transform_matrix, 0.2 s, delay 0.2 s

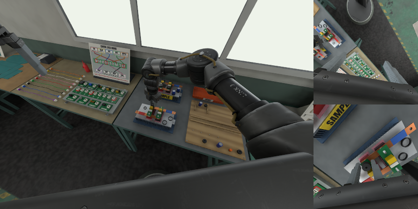R 587 -50 944, 0 0 -100, -79 -61 0, 31. L 400 320 1362, 0 0 -100, -22 98 0, 110. Base. Camera 124 -11 1532, 61 -8 -79, -14 -99 0
right matrix: 0.610 -0.792 0.003 0.587 -0.792 -0.610 -0.002 -0.050 0.003 -0.001 -1.000 0.944; gripper: 0.031
left matrix: -0.976 -0.219 0.000 0.400 -0.219 0.976 0.004 0.320 -0.001 0.004 -1.000 1.362; gripper: 0.110
base: 0.000 0.000 0.000

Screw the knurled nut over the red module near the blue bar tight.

right matrix: 0.997 0.077 0.003 0.589 0.077 -0.997 0.001 -0.045 0.003 0.000 -1.000 0.944; gripper: 0.030
left matrix: -0.976 -0.219 0.000 0.400 -0.219 0.976 0.004 0.321 -0.001 0.004 -1.000 1.362
